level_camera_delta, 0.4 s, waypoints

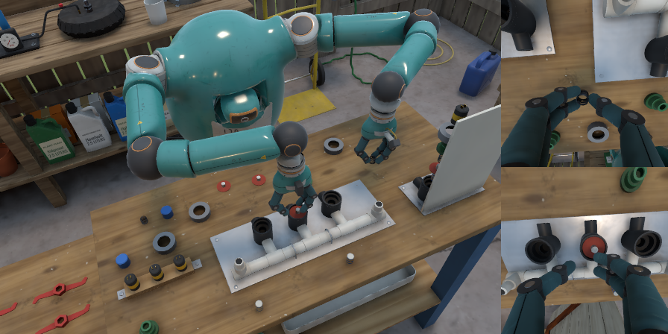R 38 772 567, 2 100 1, 93 -2 37, 25, tips 0 -22 146, 12 21 147, -12 21 147. L 267 790 736, -1 100 0, -97 -1 -25, 10, tips 0 14 145, 12 -14 147, -12 -13 147. Base. Camera 1725, -6 73 68, 100 9 0

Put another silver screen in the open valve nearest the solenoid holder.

R445498394499500501498t500501500i500500500m500500500 L416466441501500500490t500493497i500505499m500506498 B500500500
